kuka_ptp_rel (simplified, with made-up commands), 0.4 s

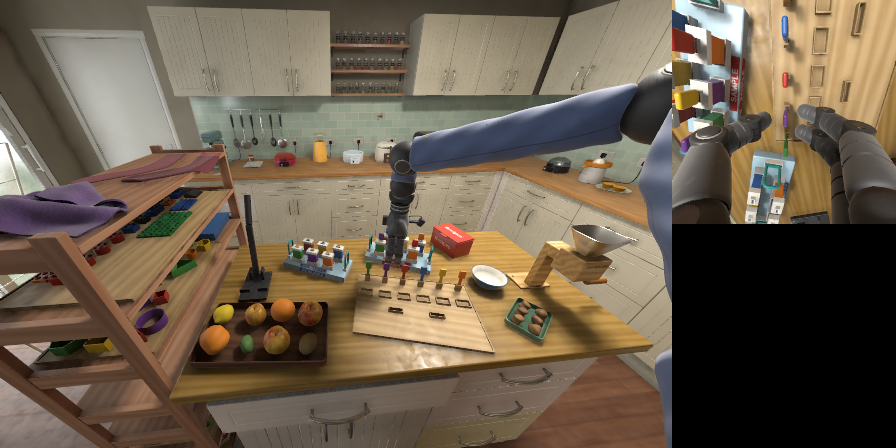R joints 123 38 -128 104 -68 20 -10, 775 -277 141, 1 -1 -100, -95 32 -1, 32, tips 0 -28 177, 15 26 178, -15 26 178. Torso joints 699. Base. Head -5 30. Camera 147 -14 641, 86 -8 -50, -9 -100 0

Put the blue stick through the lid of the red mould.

PTP_REL {A1 2.92, A2 7.78, A3 -3.88, A4 2.66, A5 -0.71, A6 -1.90, A7 -9.09}
GRIP(31.9)
SET_torso({t1 1.1})
